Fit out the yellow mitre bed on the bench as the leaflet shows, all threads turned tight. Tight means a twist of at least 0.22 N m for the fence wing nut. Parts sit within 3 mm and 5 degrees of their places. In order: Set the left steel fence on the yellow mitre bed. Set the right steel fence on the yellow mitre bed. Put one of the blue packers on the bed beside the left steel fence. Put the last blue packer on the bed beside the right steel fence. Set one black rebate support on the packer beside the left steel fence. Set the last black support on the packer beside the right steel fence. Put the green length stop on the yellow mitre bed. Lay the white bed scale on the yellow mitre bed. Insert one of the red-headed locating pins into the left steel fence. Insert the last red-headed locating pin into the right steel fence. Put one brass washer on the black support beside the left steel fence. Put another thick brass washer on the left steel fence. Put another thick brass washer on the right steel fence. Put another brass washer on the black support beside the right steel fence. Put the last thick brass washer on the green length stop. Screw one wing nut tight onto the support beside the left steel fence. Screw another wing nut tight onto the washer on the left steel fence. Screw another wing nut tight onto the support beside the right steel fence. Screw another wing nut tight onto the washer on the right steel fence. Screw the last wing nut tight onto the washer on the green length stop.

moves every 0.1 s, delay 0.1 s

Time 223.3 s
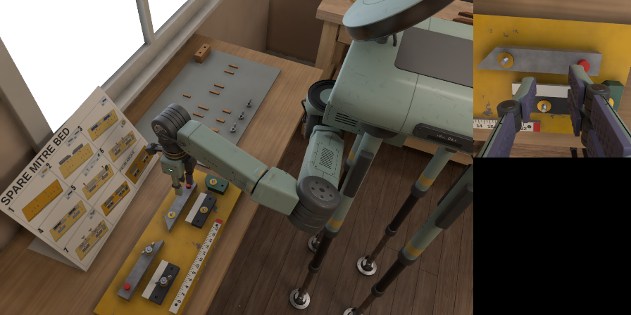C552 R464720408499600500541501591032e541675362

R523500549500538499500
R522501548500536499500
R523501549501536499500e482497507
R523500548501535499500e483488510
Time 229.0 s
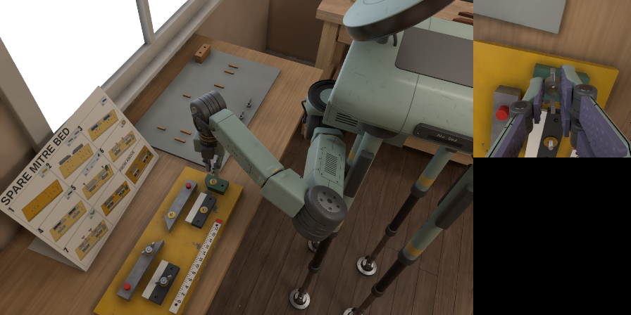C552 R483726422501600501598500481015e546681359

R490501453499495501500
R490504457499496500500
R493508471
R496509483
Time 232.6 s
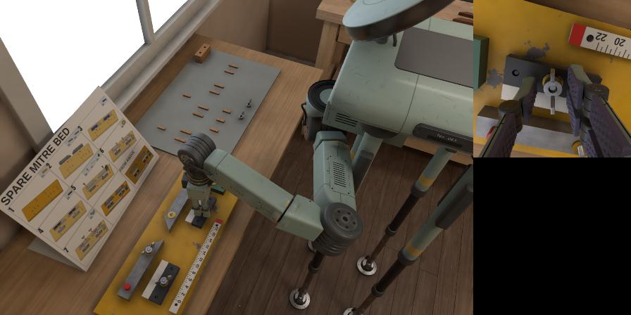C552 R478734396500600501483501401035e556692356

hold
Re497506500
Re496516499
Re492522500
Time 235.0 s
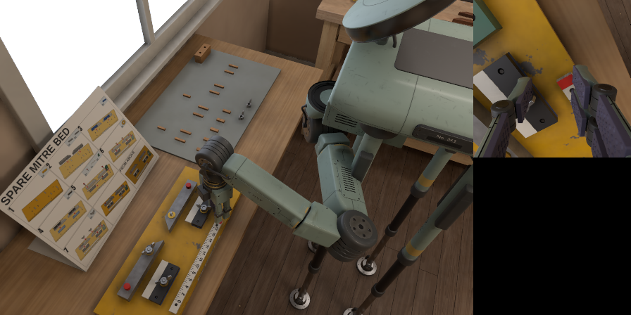C552 R488733391499600500557501418040e566699355

R476501489500486500500
R474501503500486500500
R480500517499487500500
R490499528499486500500
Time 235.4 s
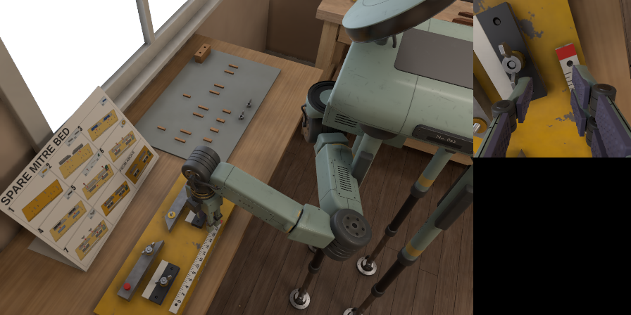C552 R479733386500600501573500432039e560697355

R504500531500486501500e483522501
R518500527500487501500e496526500
R526500517501487500500
R529500502500486500500
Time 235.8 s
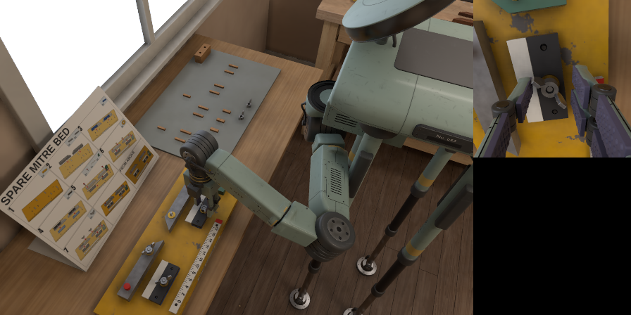C552 R480733398500600500586500449040e554701355

R524501489500486500500e531498498
R513500478501487499500e524503499
R501499473501486499500e511506500
R487500477500486499500e499494499
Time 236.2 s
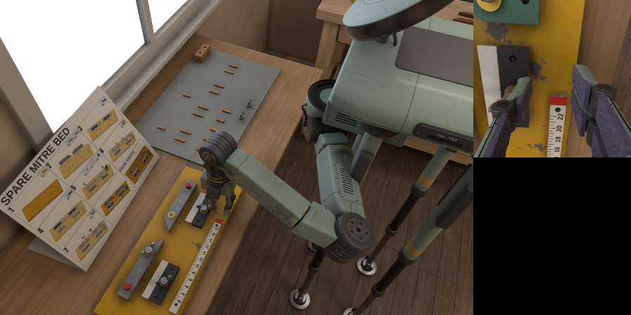C552 R490733395499600500595501467040e565702355

R477500487499486500500e485491500
R473500503499486500500
R477500517500486500500
R486500528500486500500
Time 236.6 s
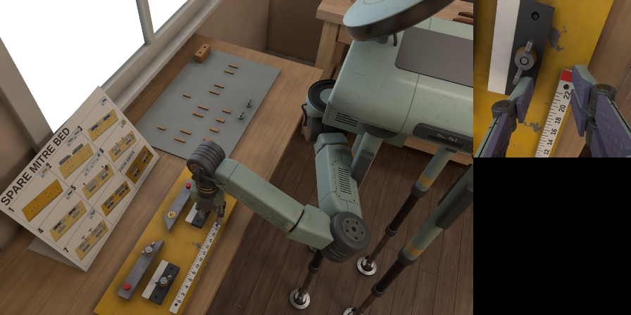C552 R482733390500600500599500488039e560700355

R499500532500487501500
R512500530500487501500
R522500519500487500500
R527500503501486500500
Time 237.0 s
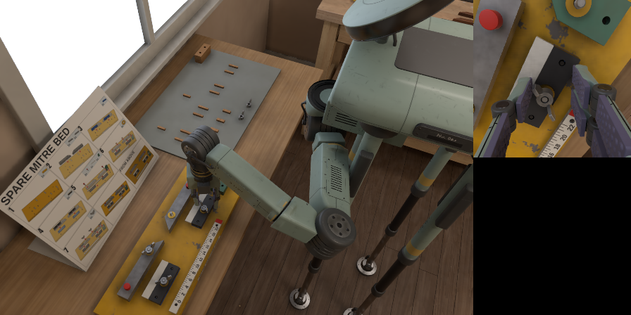C552 R480733402500600500600500509040e553697356

R524500490501486500500
R515500478500486500500
R502500474500487499500e515505499
R488500477500486499500e504489500
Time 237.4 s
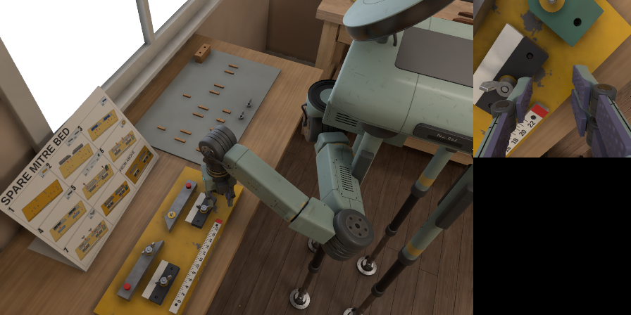C552 R490733399499600500596501529039e564698355

R477500487500486500500e494469502
R471500501500486500500e483458505
R473500515500487500500e477460507
R481500527500487500500
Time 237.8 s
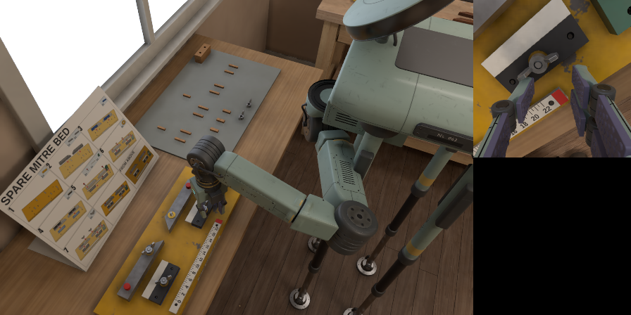C552 R482733394501600500587499549039e562687356

R492501522500489501500
R500505498500494501500
R504506481
R503504485
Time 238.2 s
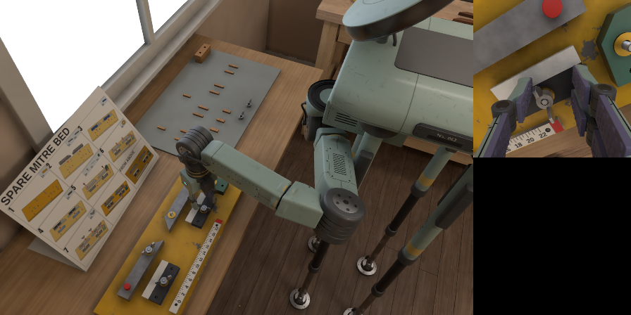C552 R477734400500600500579500562039e556681357

hold
hold
hold
R500500500500501500469
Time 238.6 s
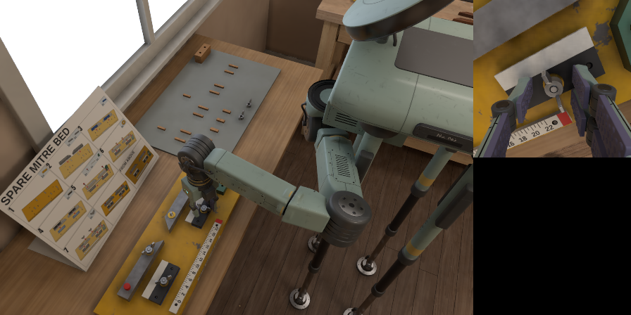C552 R477735396500600500579500562039e558682357

R500500500500503500500
R500500500500507500500
R500500500500513500500
R500500501500524500500
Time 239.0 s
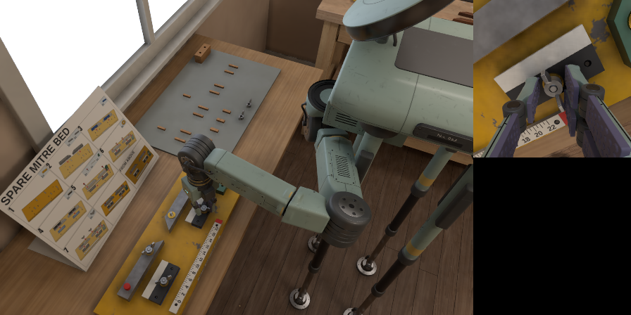C552 R478735396500600500583499556021e558683357

R499499501500535500500
R499499500500541500500
R499499500500545501500
R499499500500546501500e498504500
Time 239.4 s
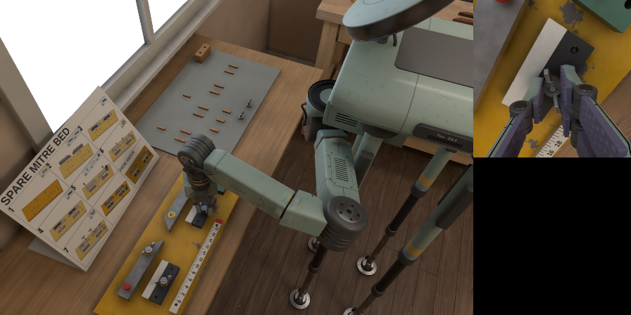C552 R478735396500600500600499506016e557686356

R499499501500546500500e500493501
R500499501500537500500
R500499500500530500500
R500499500500523500500
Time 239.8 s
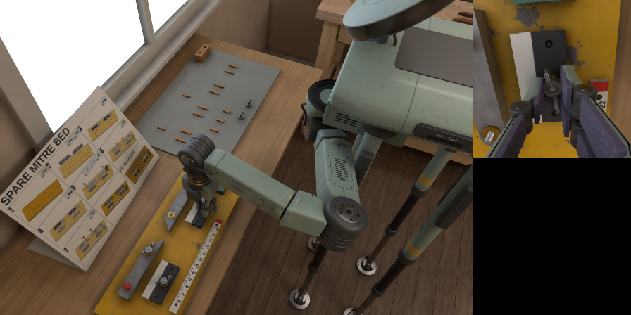C552 R478735396500600500585500448015e557687356

R500499500500516500500
R500499500500509500500
hold
hold
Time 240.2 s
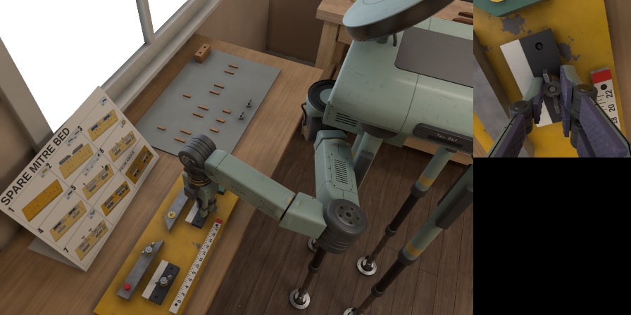C552 R478735396500600501574501433016e557689356

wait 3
R499499500
hold
hold
R499499500499509500500
R499499500499516500500
R499499500499512500500
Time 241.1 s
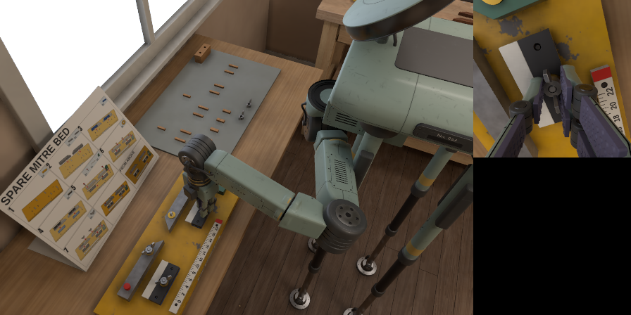C552 R478735396500600501569501428016e557689356

hold
R499499500500503500500
hold
hold
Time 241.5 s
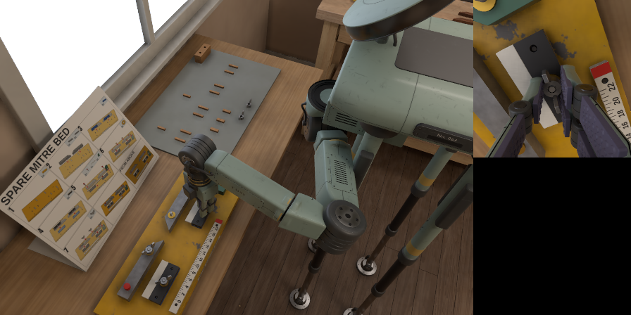C552 R478735396500600501565501424016e557690356

R499499501499502500516
hold
hold
R500499500
hold
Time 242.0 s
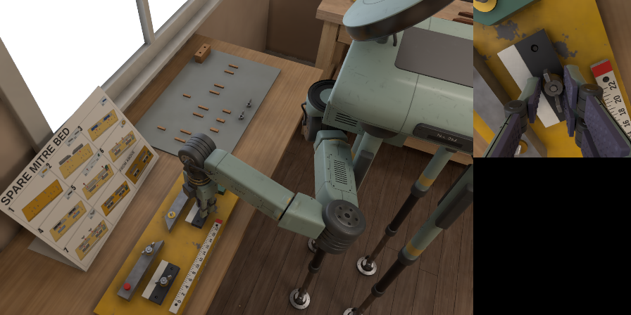C552 R477735397500600500564500423027e557689356

hold
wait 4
R500501500
hold
hold
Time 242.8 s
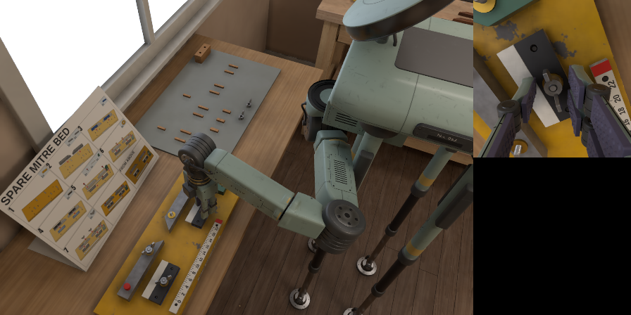C552 R477735396500600500563500423032e557689356

hold
R500489500e502481503
R501478504e504468505
R503473518500499500500e497471506
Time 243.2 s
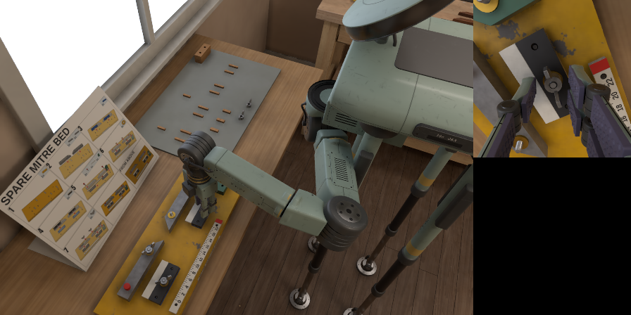C552 R477731397500600500563500423032e557686356

R505475533500497500500e489477507
R508483546500495500500e484479508
R509493552501494500500
R509498554501493500500e472492508
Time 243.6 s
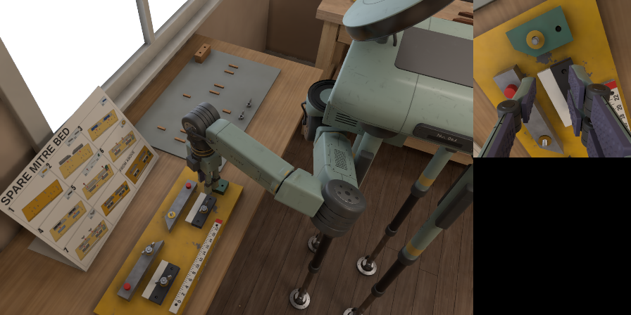C552 R480723413500600499568500426032e554675359

R508500554501493499500
R509500555501492499500
R509500555501491500500
R510500555501491500500e461491518
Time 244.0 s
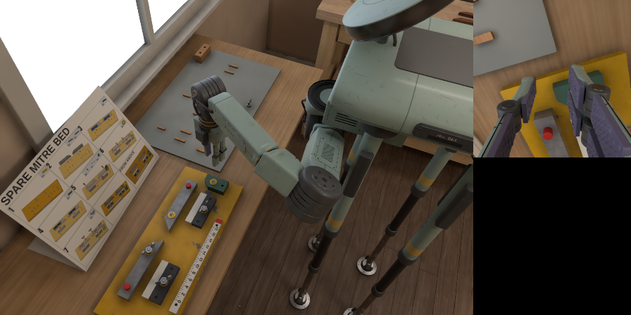C552 R484722436500600499576499435032e541669364

R511501555501492500500e453503519
R512501554501492500500e450508523
R514500553501491500500e452504528
R517500552501492500500e455501533
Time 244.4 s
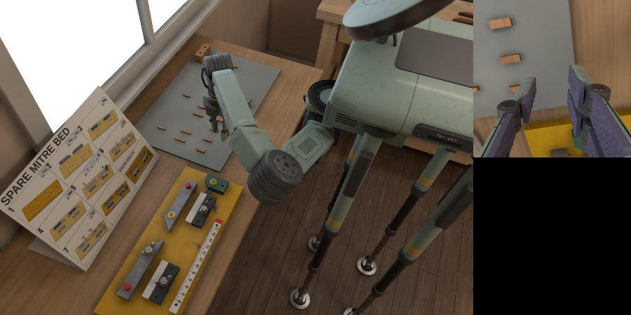C552 R490723460500600500583500445032e521667374

R520500552501493500500e455501538
R522501549501493500500e457506540
R525503547501493500500e462502544
R523510540501495500500e467508539
